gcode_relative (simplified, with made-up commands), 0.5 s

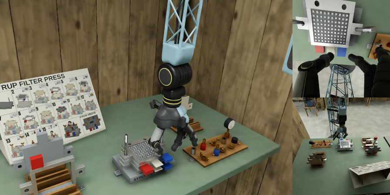R 499 324 962, 1 -1 -100, 44 -90 1, 43, tips 0 -35 176, 30 107 170, 0 32 177, -30 108 170. Base. Camera -208 553 1481, 90 -18 -40, -17 -98 6

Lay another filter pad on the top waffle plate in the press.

G91 G1 X36.5 Y-15.2 Z94.7 A-0.4 B0.9 C0.0 S45.7
M100 (thumb) 0.0 1.9 0.0
M100 (index) 0.0 11.8 -9.4
M100 (middle) 0.0 -0.5 0.9
M100 (ring) 0.0 7.7 -6.6
